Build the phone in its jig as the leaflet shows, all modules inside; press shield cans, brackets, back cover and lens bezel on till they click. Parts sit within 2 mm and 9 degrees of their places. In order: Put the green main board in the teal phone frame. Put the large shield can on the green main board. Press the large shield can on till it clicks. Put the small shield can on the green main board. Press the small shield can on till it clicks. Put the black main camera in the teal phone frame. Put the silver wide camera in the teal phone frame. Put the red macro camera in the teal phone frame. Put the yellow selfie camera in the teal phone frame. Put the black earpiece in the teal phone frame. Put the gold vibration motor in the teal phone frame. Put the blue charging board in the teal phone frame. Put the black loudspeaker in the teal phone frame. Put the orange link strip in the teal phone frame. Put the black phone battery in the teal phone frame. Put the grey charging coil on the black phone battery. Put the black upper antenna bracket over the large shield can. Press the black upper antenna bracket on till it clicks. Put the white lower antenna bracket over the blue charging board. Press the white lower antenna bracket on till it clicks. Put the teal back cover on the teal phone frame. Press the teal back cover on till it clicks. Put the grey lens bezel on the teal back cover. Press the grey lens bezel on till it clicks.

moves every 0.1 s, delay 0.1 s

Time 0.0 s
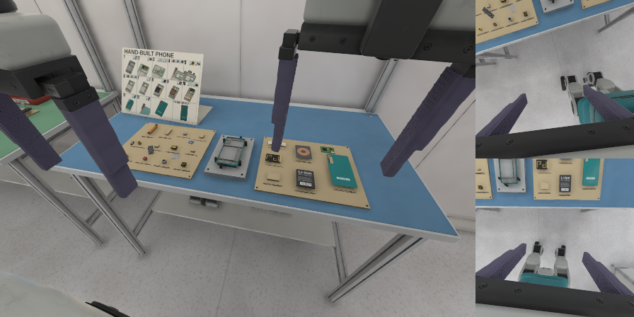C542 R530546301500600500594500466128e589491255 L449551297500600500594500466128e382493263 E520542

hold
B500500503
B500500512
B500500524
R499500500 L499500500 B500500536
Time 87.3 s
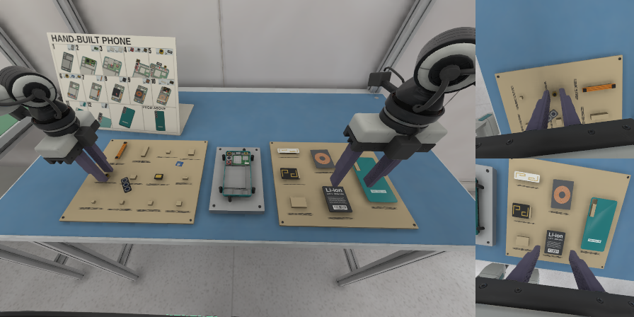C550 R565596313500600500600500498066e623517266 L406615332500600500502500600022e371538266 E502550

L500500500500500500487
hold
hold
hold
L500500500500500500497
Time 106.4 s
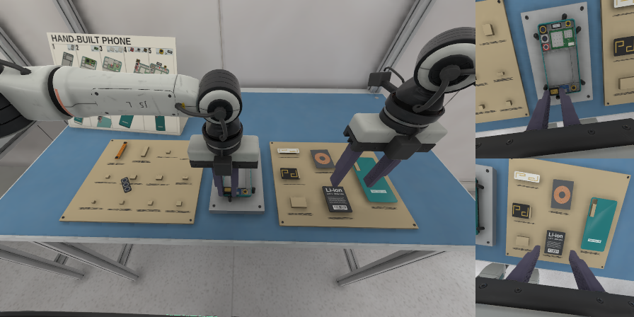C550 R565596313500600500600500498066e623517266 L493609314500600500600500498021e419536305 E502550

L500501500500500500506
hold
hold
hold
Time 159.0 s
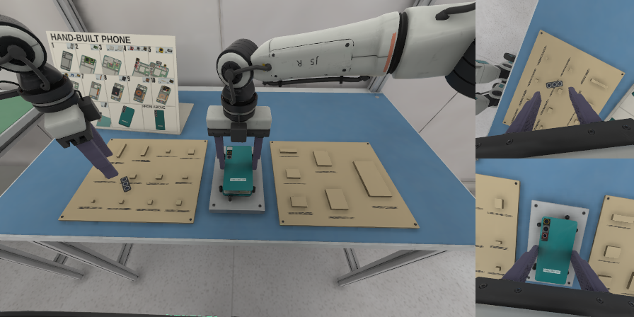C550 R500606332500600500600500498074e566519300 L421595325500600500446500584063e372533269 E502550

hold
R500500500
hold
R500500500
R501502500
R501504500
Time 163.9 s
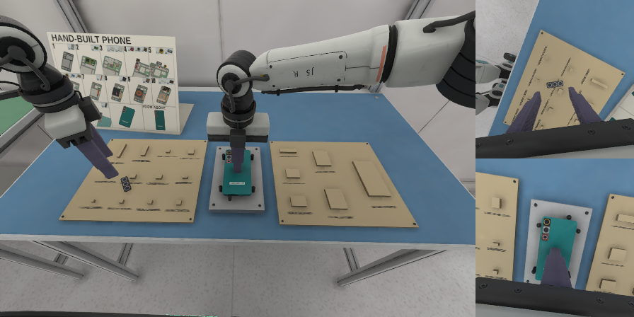C550 R500609333500600501600500498000e566522302 L421595326500600501446499584063e372533269 E502550

R501508500 L500505502
R502500500 L500511502
R509487499 L500518501
R519473498500500500540 L500523500
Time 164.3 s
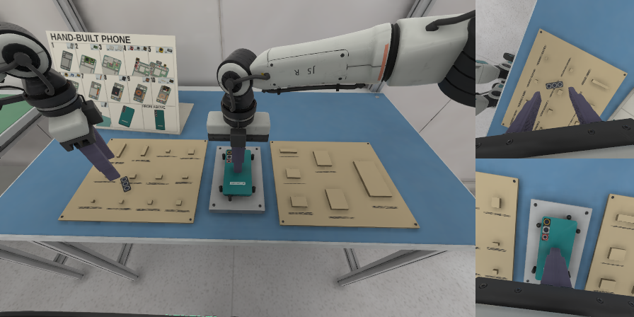C550 R500609332500600500600500498000e566521301 L421597325500600500446500584063e372533269 E502550

R533470497 L500525499
R545477496 L500523500
R551482495e545487483 L500517501
R553483494e544489480 L500511500
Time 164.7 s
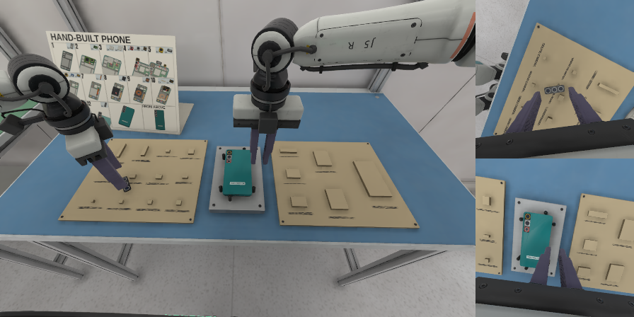C550 R517597330499600501600501498030e580515297 L421609325500600500446500584063e372537269 E502550

R553484494e542493478
R553485494
R552485494
R550485494
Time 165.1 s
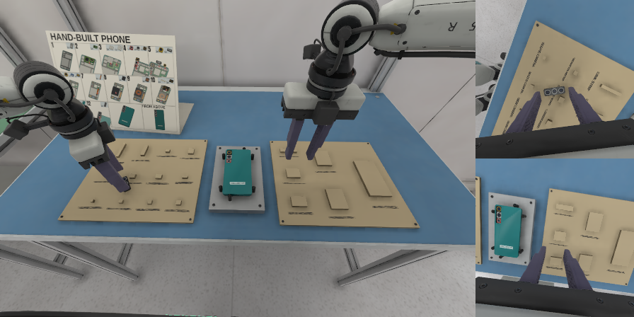C550 R540590328499600500600501498040e599512287 L421610325500600500446500584063e372537269 E502550

R543487495
R535489497e519498481 L500501500
R524493498
R515496498
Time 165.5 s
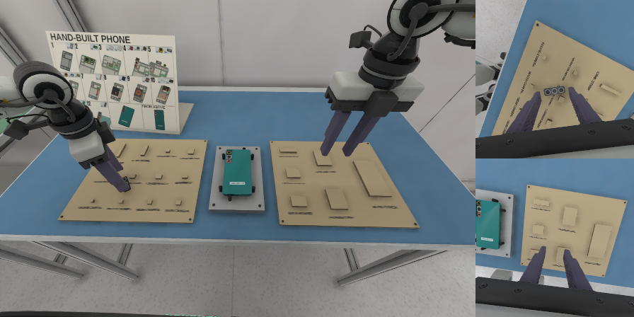C550 R557584326499600500600501498040e613512276 L421610325500600500446500584063e372537269 E502550

R507498499
R502499500500500499500
hold
hold
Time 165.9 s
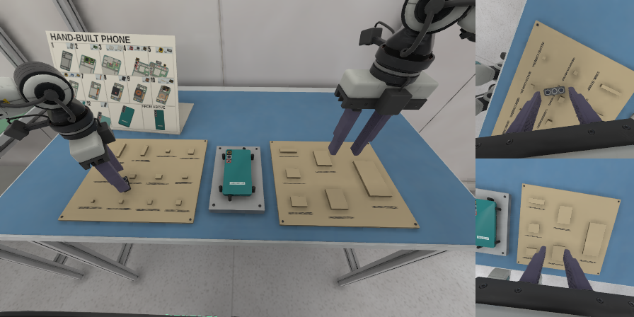C550 R560583325500600500600500499040e615512274 L421611325500600500446500584063e372537269 E502550

L501504500
L501508500
L500510500499499500500
L500510500
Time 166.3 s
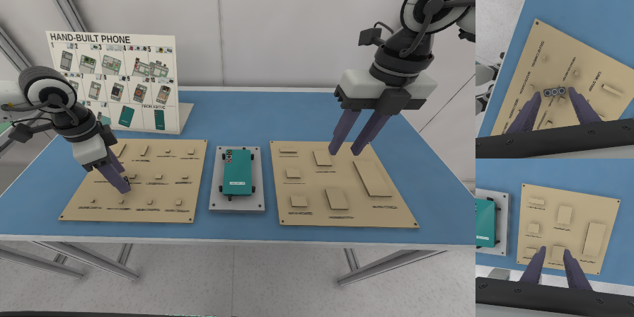C550 R560583325500600500600500499040e614512274 L422613325500600500446500584063e372538269 E502550

L500508500500500500500
L500506500
L500504500
L500502500
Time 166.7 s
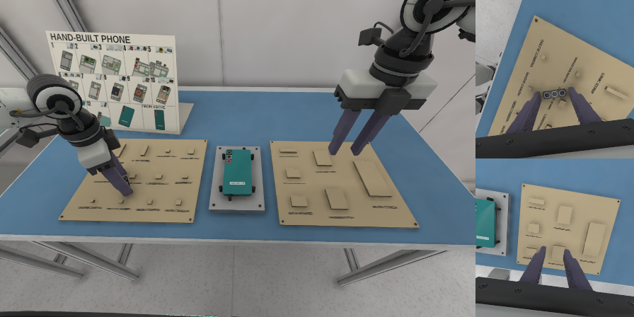C550 R560583325500600500600500499040e614512274 L422616325500600500446500584063e373539269 E502550

hold
L500500500500500500485
hold
hold
hold
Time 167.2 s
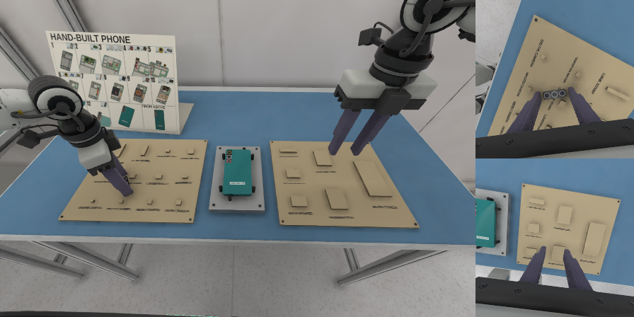C550 R560583325500600500600500499040e614512274 L422616325500600500446500584052e373539269 E502550

hold
hold
L500494500500500500495
Re500500500 L502487500500501500500e500492501
L513481503500505500500
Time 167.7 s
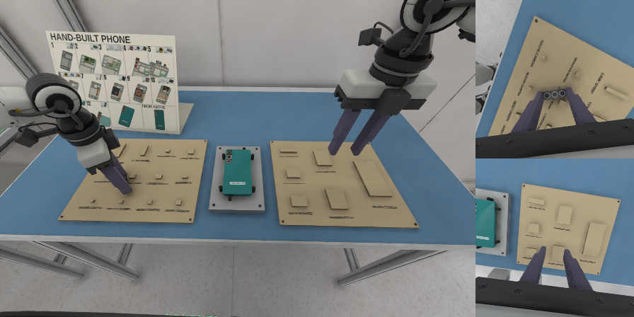C550 R560583325500600500600500499040e615512274 L422615325500600500446500584052e373539269 E502550

L527480507500508500500
L540485511500510500500
L548491513500511500500
L551495514500512500500
